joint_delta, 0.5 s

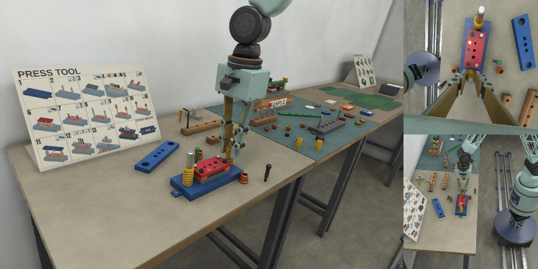R joints 6 27 122 0 31 -70, 641 -64 939, -1 0 -100, 90 -43 -1, 26. Torso joints 73. Base. Camera 491 623 1292, 31 -85 -42, -92 -38 10

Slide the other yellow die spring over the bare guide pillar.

R500513507500477500491 B500500500
